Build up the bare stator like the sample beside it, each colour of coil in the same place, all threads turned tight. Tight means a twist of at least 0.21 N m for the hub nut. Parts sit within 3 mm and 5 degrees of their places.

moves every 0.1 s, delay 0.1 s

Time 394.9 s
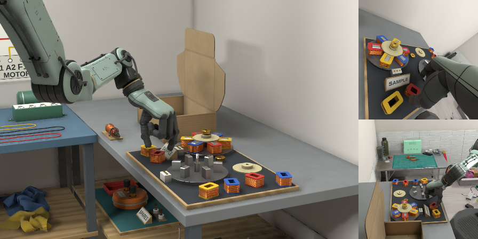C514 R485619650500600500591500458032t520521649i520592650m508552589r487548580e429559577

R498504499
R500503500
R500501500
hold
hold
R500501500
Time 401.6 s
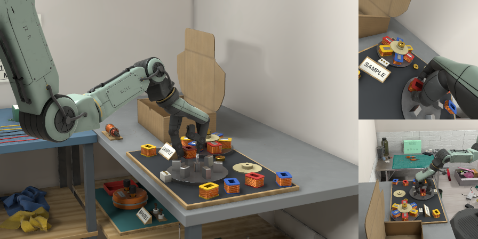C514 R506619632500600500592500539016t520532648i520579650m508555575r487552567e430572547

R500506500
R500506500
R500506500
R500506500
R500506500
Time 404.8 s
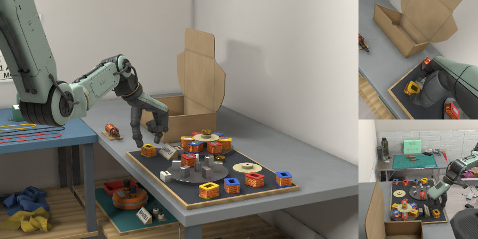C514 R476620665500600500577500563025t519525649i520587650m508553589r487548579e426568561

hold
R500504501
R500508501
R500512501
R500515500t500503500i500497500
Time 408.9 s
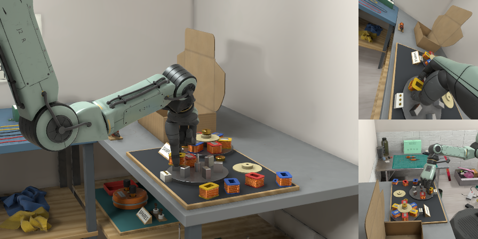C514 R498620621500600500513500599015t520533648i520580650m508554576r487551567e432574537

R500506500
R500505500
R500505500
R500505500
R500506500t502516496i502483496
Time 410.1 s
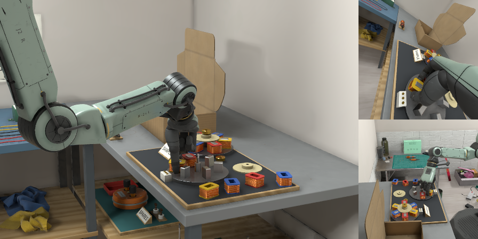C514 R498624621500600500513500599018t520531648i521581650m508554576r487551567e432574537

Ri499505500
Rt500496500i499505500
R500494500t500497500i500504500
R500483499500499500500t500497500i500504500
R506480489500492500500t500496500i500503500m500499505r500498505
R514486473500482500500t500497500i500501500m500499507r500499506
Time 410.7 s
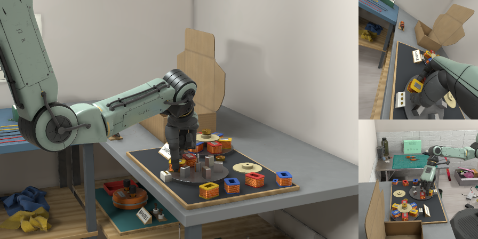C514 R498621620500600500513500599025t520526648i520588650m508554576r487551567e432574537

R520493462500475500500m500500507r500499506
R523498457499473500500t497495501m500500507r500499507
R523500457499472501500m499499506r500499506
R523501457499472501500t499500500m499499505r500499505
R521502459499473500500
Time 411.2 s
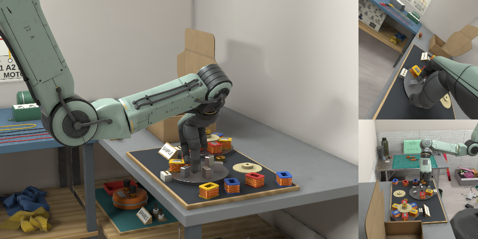C514 R508617601500600501469500595029t520523649i520589650m508553586r487549577e445571537

R519503462499475500500m500500502
R516504470499481501500
R510507481499487501500
R505506491499493500500
hold
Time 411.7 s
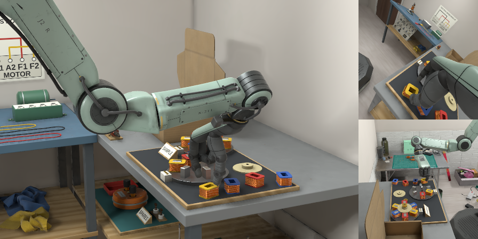C514 R517620584500600501435499576028t519524648i520589650m508552589r487549580e460564537

R500500500
hold
hold
R501502500
R501506500
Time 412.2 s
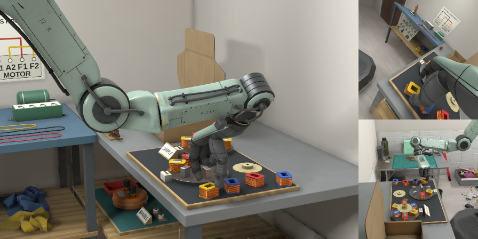C514 R518620583500600500433500575028t519524648i520589650m508552589r487549580e460564537

R501511500
R500515500i499501500
R500514500t500503500i499497500
R500510499t500507500i500494500
R500505499t500510500i501490500
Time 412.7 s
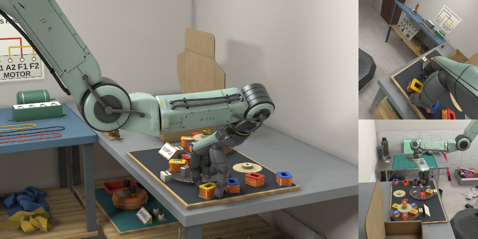C514 R518627583500600500433500575024t519526648i519587650m508552590r487549580e461563537

Rt500501500i500499500
Rt501505499i501493499m500500499r500500499
R500501500t501512497i502486497m500500496r500500496
Rt502518496i503481496
Rt501515496m500500496r500500496
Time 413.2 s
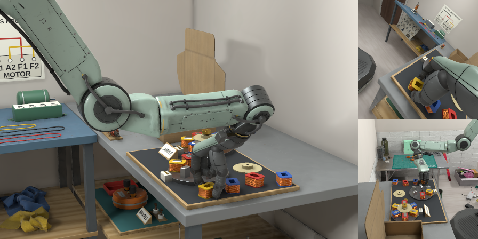C514 R518627583500600500433500575015t520533648i520582650m508552587r487549577e461563537

Rt501515496m500500496r500500497
R500495501500501500500m500500496r500500497
R500485502500503500500i502483496m500500496r500500497
R503479512500510500500m500500496r500501497
R506479525500519500500
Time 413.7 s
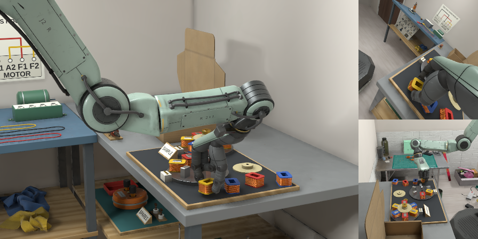C514 R518623584500600500437500577014t520534648i520581650m508552581r487549572e460564537

R508481534500524500500m500500497r500501497
R509485537500526500500m500501497r500501497
R509488539500526500500
R509491539501526499500
R509494538501525499500m500501499r500502499
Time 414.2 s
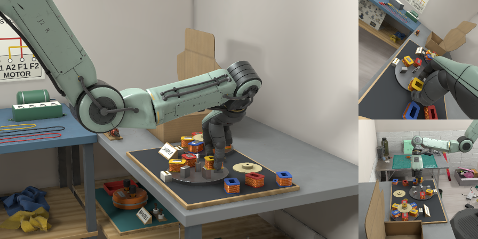C514 R523615603499600499478501597014t520533648i520581650m508553576r487550568e457565540

R508497536501524499500
R506501528501519499500
R503507516501512499500
R501507506501506499500
R501503501
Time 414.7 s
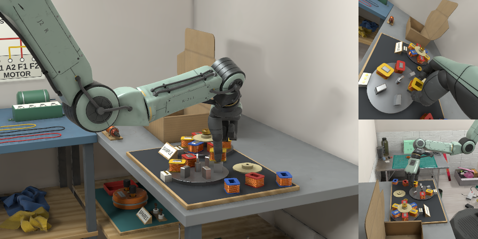C514 R526616617500600500511500599015t520533648i520581650m508554576r487552567e453566544

hold
R500500500
hold
R500501500
R501501499
R501503499
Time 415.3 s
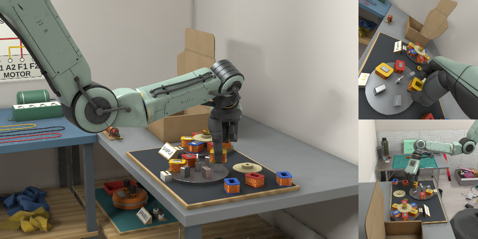C514 R526616617500600500512500599015t520533648i520581650m508554576r487552567e453566544

R501504500
R500505500
R500505500
R499507500
R500500500
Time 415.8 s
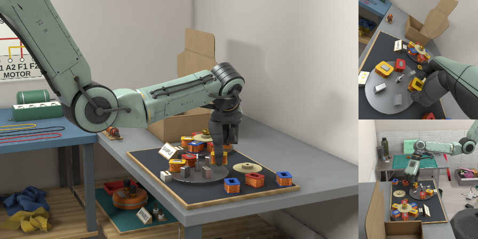C514 R526618617501600501512499599015t520533648i520580650m508554576r487552567e453566544

hold
hold
hold
hold
hold
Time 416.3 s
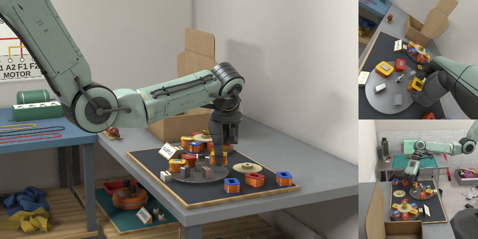C514 R526618617500600500512500599015t520533648i520580650m508554576r487552567e453566544

hold
R500498500
R500496500
R500495500
R500496500
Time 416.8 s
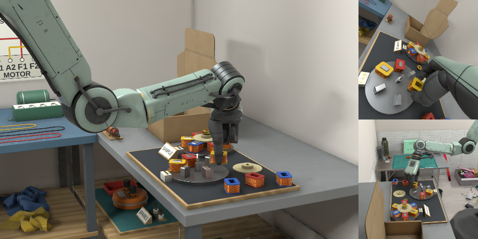C514 R526617617500600501512499599015t520533648i520580650m508554576r487552567e453566544

R500497500
hold
hold
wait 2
R500502500
R500503500
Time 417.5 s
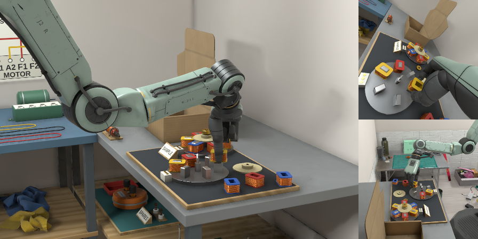C514 R526616617500600500512499599015t520533648i520580650m508554576r487552567e453566544

R499504500
R499505500
R500506500
R500506500
R500505500
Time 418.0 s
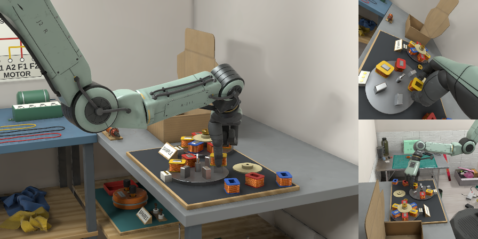C514 R526619617500600500512500599015t520533648i520580650m508554576r487552567e453566544

R500505500
R500506500
R500506500
R500505500
R500505500
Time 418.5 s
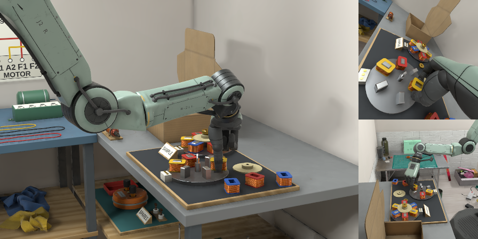C514 R526622617500600500512500599015t520533648i520580650m508554576r487552567e453566544

R500506500
R500506500t501512497i502488497
R500503500t500504499i500496499
R500502500t500499500i500501500
hold
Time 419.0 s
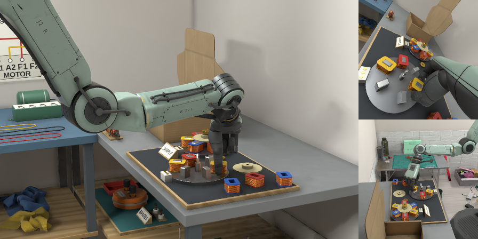C514 R526624617500600501512499599016t520532648i520580650m508554576r487552567e453566544

R500502500499500500500i500501500
Rt500499500i500501500
Rt500497500i499504500
hold
Ri499505501
Rt500498500
Rt500498500i499504501
Rt500499500i499504500
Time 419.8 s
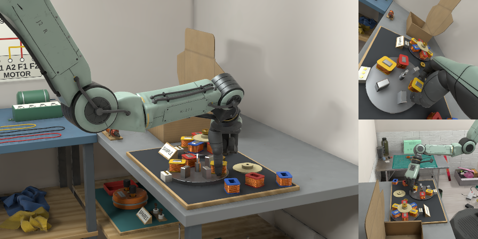C514 R526624617500600500512500599021t520528648i520583650m508554576r487552567e453566544

R501497500500501500500t500501500i499504500
R502487499500503500500i499504500
R509480494500510500500t500497500i500503500m500499504r500498503
R520482484499519500500m500498508r500497507
R528487477500525501500t500496501i500501500m500498509r500497508
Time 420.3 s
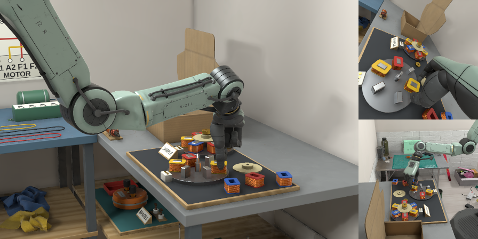C514 R529619615500600500523500597024t519527648i519588650m508553578r487551569e452567543

R532493476500527500500m500499508r500498508
R532499477500526500500m500500506r500499506
R530503479500525499500t500499500m500500503
R523507483499520499500m500501502
R513511490499513499500
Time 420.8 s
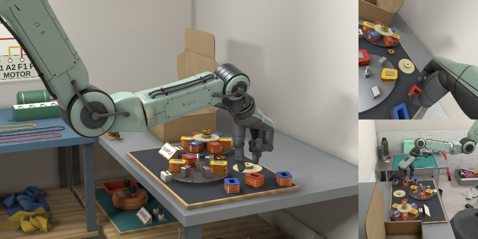C514 R546617602500600501566500575027t519524649i519589650m508552588r487548579e452567540

R506510496499507499500m500501501
Rm500500501
hold
R499500500500500500500
hold
R500502500
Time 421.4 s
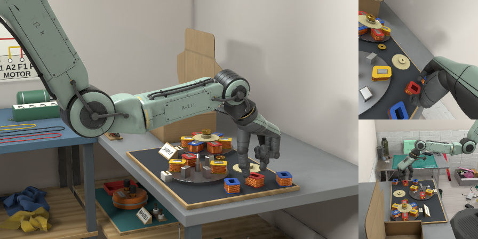C514 R548620601500600500572500569028t519523649i519589650m508552589r487548579e452567540

R501506501
R501511501500499500500
R500515501
R500514500t500504500i500497500
R500510500t500507500i500493500
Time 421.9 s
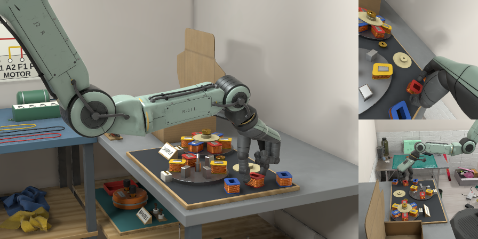C514 R548625601500600500572500570028t519523649i519589650m508552589r487548579e452567540

R500505500t500510500i501490500
R500502500t500502500i500498500
Rt501507498i501492498m500500498r500500498
Rt501512497i502487497m500500496r500500496
Rt502518496i503481496
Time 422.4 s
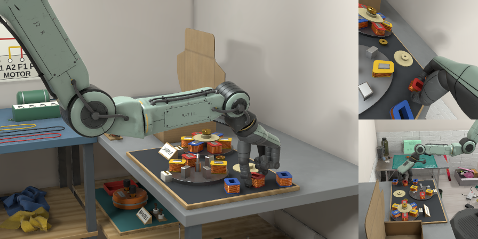C514 R548627601500600500572500570017t519531648i520583650m508552589r487548579e452567540

Rt501515496m500500496r500500496
Rm500500496r500500497
R498497499t501515496m500500496r500500497
R496488500500501500500i502482495m500500496r500501497
R487481503500505500500i502483495m500500496r500501497
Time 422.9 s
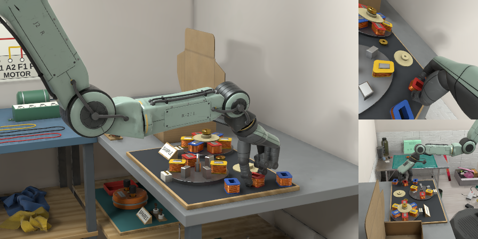C514 R548627601500600500572500570014t520533648i520581650m508552582r487548573e452567540

R471480506500510500500
R460483507500514500500m500500497r500501497
R456486508500515500500
R457488508499514501500m500501498r500501498
R460491507499513501500r500502499
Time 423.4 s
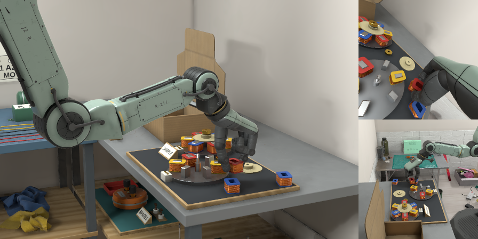C514 R532618604501600501584499554014t520533648i520580650m508552577r487550569e437573537

R468495506500511501500
R480501504500507500500
R490504502500503500500
hold
R500500501500500501500
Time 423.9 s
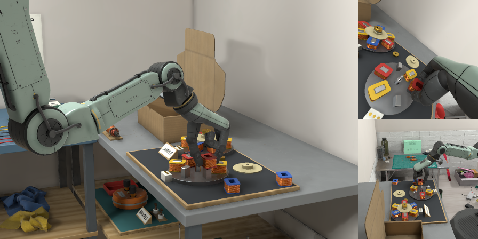C514 R518616606501600500592499539015t520533648i520580650m508553576r487552568e427575535

hold
hold
R500500500
R500502500
R499503500500499500500
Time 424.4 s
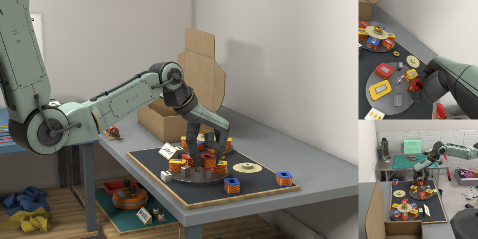C514 R518616606500600500592500539015t520533648i520580650m508553576r487552568e428575535

R499505500
R500505500
R500505500
R500505500
R500506500
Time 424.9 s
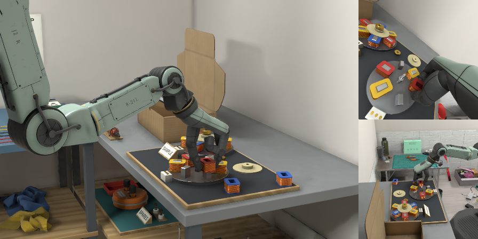C514 R518619606500600500592500540015t520533648i520580650m508553576r487552568e427575535

R500505500
R500505500
R500506500
R500506500
R500505500
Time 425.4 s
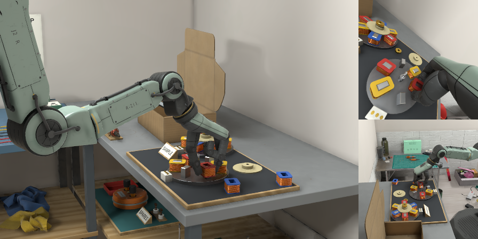C514 R518622606500600500592500540015t520533648i520580650m508553576r487552568e427575534

R500505500
R500505500t501512497i502489497
R500504500t500503499i500497499
Rt500499500i500501500
hold
Ri500501500
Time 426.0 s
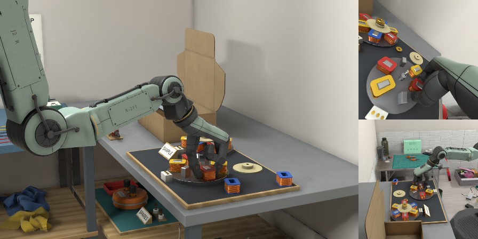C514 R518624606500600500592500540016t519532648i520581650m508553576r487552568e427576534

R500502499t500499500i500501500
Rt500497500i499504500
hold
R500500499t500497500i499504500
R500491499500501500500t500497500
R504482496500504500500t500497500i499504500m500500501r500500501
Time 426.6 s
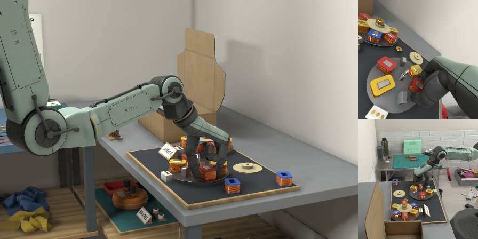C514 R518624606500600500592500540022t519528648i520585649m508553576r487552568e427576534

R516482484500509500500t500496500i500503500m500499506r500498505
R527488472500513500500m500498509r500497508
R530495468499514500500m500499509r500497508
R527502472499513500500m500500507r500499506
R518507481500509500500r500500504
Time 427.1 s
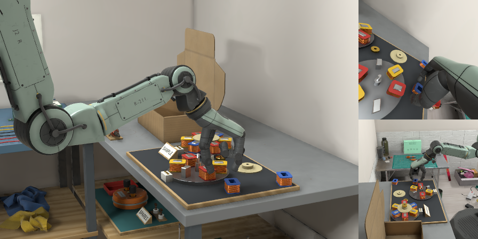C514 R529618594500600500598500521027t519524648i520588650m508552586r487549576e430575535

R509508490500505500500m500501503r500500503
R503505496
R501502499
hold
hold
R500504500
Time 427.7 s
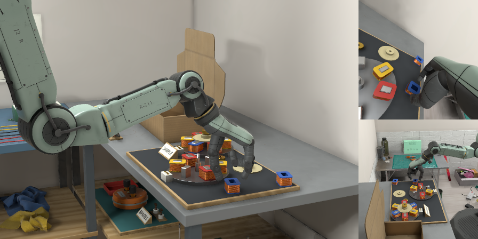C514 R533620590500600500599500514027t519524648i520589650m508553589r487548580e432575535

R500508500
R500513500
R500515500t500500501
R500512500t500504501i500496501
R499508500t500508500i500493500
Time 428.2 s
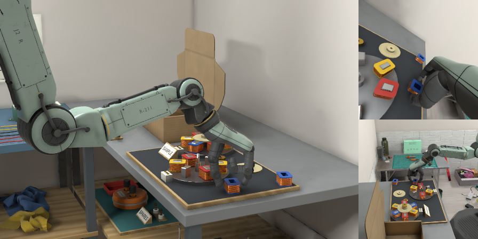C514 R533626590500600500599500514027t519524648i520589650m508553589r487548580e432575534

Rt500505500i501490500
R499502500t500505500i501494500
Rt500504500i501495500
Ri500495500
Rt500503499i500495499
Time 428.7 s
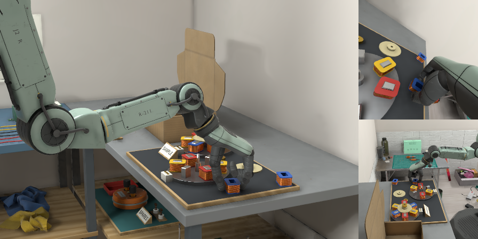C514 R533627590500600500599500514017t519531649i520582650m508553589r487548580e431575534

Rt501509497i502488497m500500497r500500497
R499500500t501513497i502485496m500499496r500500496
R499491500t501515496i502483495
R498480502500502500500t501516496i502483495m500500496r500500497
R490474507500510500500t502517495i503482495m500500496r500500497
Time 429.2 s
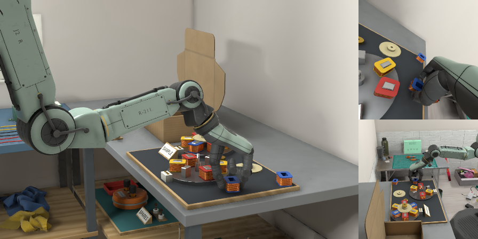C514 R532625590500600500599500514014t519532648i520580650m508552586r487549576e431575534

R479475513500518500500m500500496r500500497
R471481518499523500500m500500496r500500497
R467487521499525501500m500500496r500501497
R466491522500525501500
R466494521500525500500m500500497r500501497
